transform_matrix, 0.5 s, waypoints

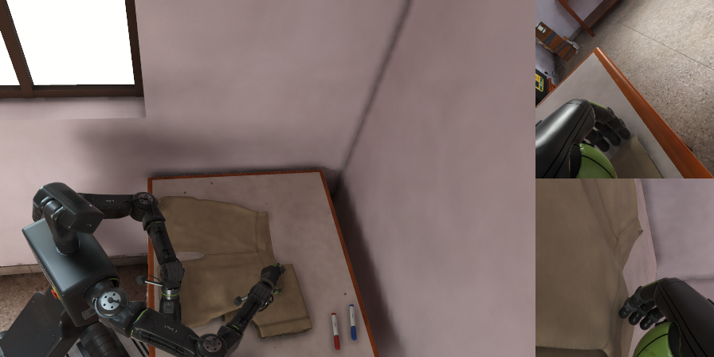R 602 -380 48, 56 -26 -79, 50 86 7, 52, tips 15 13 124, 21 80 125, 4 80 125, -12 81 121, -27 82 109. L 184 -255 16, -1 -1 -100, 63 78 -1, 53, tips 15 -13 124, 21 -81 125, 4 -81 125, -13 -81 122, -27 -82 109. Base. Camera -119 -854 1673, 48 42 -77, 76 -64 13
right matrix: -0.661 0.500 0.560 0.602 0.432 0.863 -0.261 -0.380 -0.614 0.070 -0.786 0.048; gripper: 0.052; thumb: 0.015 0.013 0.124; index: 0.021 0.080 0.125; middle: 0.004 0.080 0.125; ring: -0.012 0.081 0.121; little: -0.027 0.082 0.109
left matrix: -0.780 0.625 -0.008 0.184 0.625 0.780 -0.006 -0.255 0.003 -0.009 -1.000 0.016; gripper: 0.053; thumb: 0.015 -0.013 0.124; index: 0.021 -0.081 0.125; middle: 0.004 -0.081 0.125; ring: -0.013 -0.081 0.122; little: -0.027 -0.082 0.109
base: 0.000 0.000 0.000

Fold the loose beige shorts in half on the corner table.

right matrix: -0.655 0.492 0.574 0.604 0.452 0.863 -0.225 -0.375 -0.606 0.112 -0.787 0.044; gripper: 0.035; thumb: 0.015 0.020 0.124; index: 0.021 0.071 0.125; middle: 0.004 0.070 0.125; ring: -0.012 0.072 0.121; little: -0.028 0.074 0.109
left matrix: -0.781 0.624 0.014 0.188 0.624 0.781 0.023 -0.251 0.003 0.027 -1.000 0.013; gripper: 0.035; thumb: 0.015 -0.021 0.124; index: 0.021 -0.070 0.125; middle: 0.004 -0.070 0.125; ring: -0.013 -0.070 0.122; little: -0.028 -0.073 0.109
